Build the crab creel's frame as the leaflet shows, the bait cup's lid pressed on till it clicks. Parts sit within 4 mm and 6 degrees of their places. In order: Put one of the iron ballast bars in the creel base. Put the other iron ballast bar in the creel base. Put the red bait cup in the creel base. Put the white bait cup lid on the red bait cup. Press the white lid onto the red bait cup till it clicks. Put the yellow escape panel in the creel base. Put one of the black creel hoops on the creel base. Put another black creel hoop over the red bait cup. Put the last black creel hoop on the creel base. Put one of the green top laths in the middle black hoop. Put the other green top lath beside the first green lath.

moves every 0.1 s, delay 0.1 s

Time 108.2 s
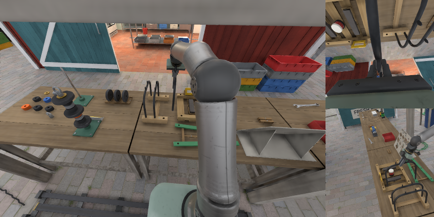C545 R524596430505582557400500509014e528536307

R554499500
R554501500
R554500500
R554500500
R554500499
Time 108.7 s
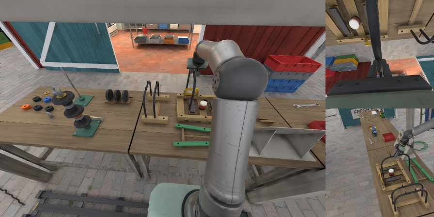C545 R554595430505582557400500509014e540535307

R554500500
R554499500
R554500500
R554500500
R553499500
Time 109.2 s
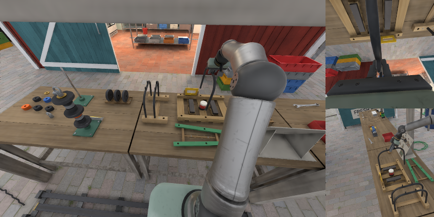C545 R585595430505582557400500509014e553538310

R554500499
R554500500
R554500500
R554501500
R553505500
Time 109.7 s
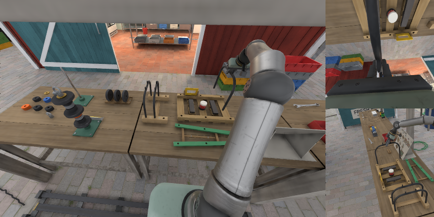C545 R615595429505582557400500509014e569546314

R547517500
R539528500
R525536500
R513539500
R505530500500501499500
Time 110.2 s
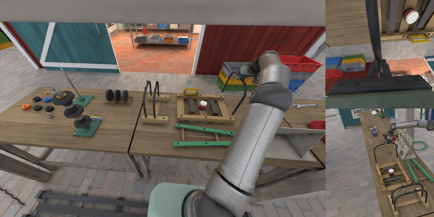C545 R635609429505582557400500509014e582559319

R501519500
R499509500
hold
hold
hold
hold
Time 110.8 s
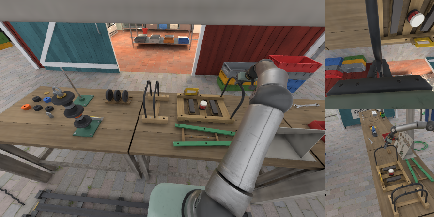C545 R636616429506582557400500510014e583560320

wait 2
R499500499
R499501499500499501500
R500501499
R501502500
R500504500
R500506500
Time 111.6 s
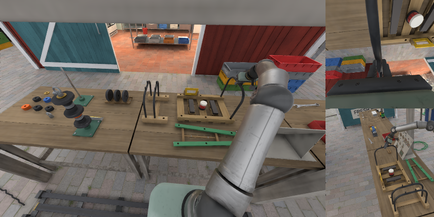C545 R636617428505582557400499509014e584560319

R500508500
R500510500
R500514500
R500517500
R500514499
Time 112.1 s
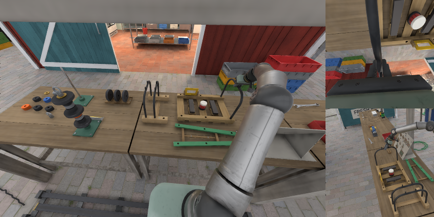C545 R636622429505582557400500509014e584561320

R500510499
R500505500
hold
hold
hold
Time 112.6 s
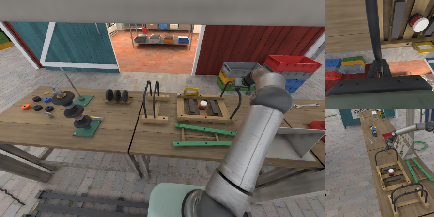C545 R636627428505582557400499509014e585562320

R500500500500500500511
hold
hold
hold
hold
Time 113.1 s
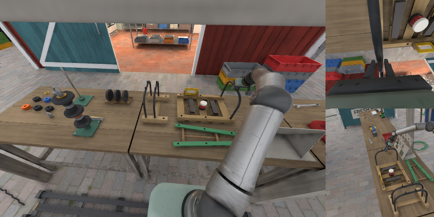C545 R636627429505582557400499509025e585562320

hold
hold
hold
R500494500
R500486500
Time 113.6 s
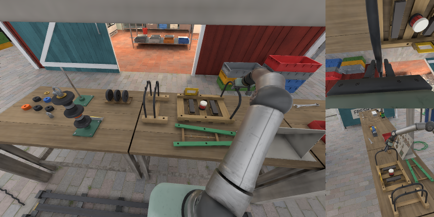C545 R636627428505582557400499509025e585562320

R500474500
R498467500500500500513
R491469500499500500500
R480478500498500500500
R465488500497500500500
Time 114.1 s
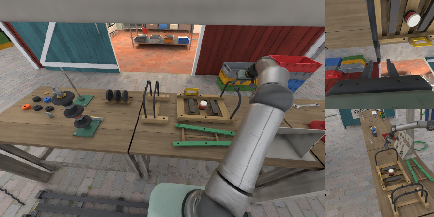C545 R633612429505582557400500509038e583559319

R454495500497500500500
R449498500496500500500
R448499501496500500500
R447498501497500501500
R447498500496500501500
